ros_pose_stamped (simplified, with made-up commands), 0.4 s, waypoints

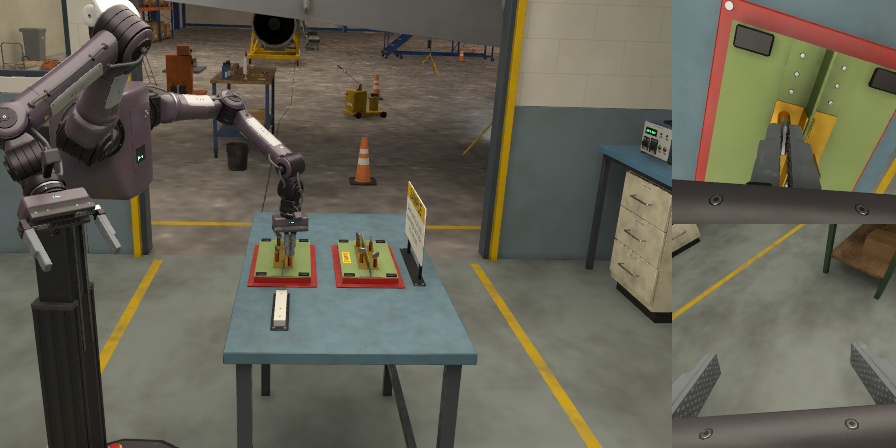R 228 -672 445, 59 -54 -60, -67 -74 1, 110. L 497 317 87, 0 0 -100, -97 -25 0, 5. Base. Camera 653 -1698 853, 0 95 -31, 100 2 3
right_pose: {position: {x: 0.2276, y: -0.6717, z: 0.4448}, orientation: {x: 0.836, y: -0.316, z: 0.417, w: 0.167}}
right_gripper: {position: 0.1100}
left_pose: {position: {x: 0.4974, y: 0.3169, z: 0.0866}, orientation: {x: 0.792, y: -0.610, z: 0.000, w: 0.002}}
left_gripper: {position: 0.0054}
base: {forward: 0.0000, left: 0.0000, turn_left: 0.000}

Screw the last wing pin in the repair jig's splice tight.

right_pose: {position: {x: 0.2272, y: -0.6719, z: 0.4448}, orientation: {x: 0.835, y: -0.316, z: 0.418, w: 0.166}}
left_pose: {position: {x: 0.4973, y: 0.3168, z: 0.0881}, orientation: {x: 0.629, y: -0.777, z: 0.002, w: 0.003}}
left_gripper: {position: 0.0063}
